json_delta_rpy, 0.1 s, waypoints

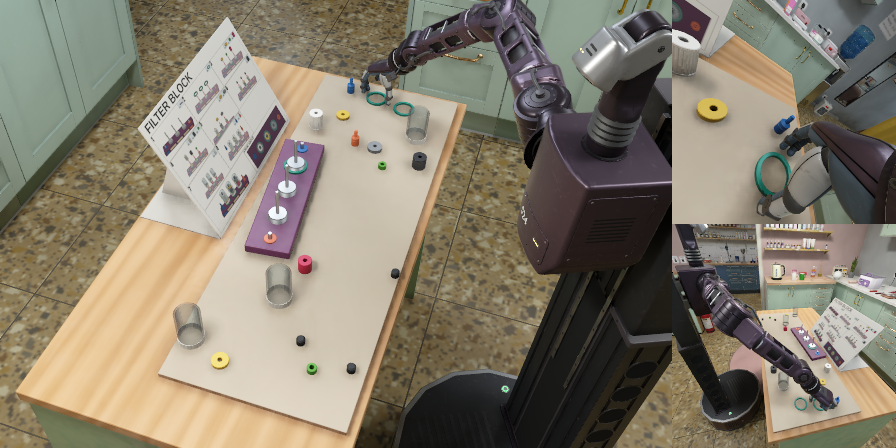R 230 -712 27, 0 2 -100, 62 -78 -1, 62, tips 13 2 105, 20 77 106, 5 76 105, -8 34 56, -18 33 50. Base. Camera 562 749 1168, -11 -67 -74, -99 13 4

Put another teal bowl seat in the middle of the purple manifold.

{"arm": {"position": {"x": -0.4, "y": -1.1, "z": -4.8}, "rotation": {"roll": -0.4, "pitch": 0.3, "yaw": -0.2}, "grip": 0.75, "thumb": {"thumb_x": 0.0, "thumb_y": 2.5, "thumb_z": 0.0}, "index": {"index_x": 0.0, "index_y": -1.5, "index_z": 0.0}, "middle": {"middle_x": -0.1, "middle_y": -2.5, "middle_z": 0.3}, "ring": {"ring_x": -0.1, "ring_y": -0.1, "ring_z": 0.0}, "little": {"little_x": 0.2, "little_y": 0.0, "little_z": 0.1}}, "base": {"forward": 0.1, "left": -0.1, "turn_left": 0.0}}
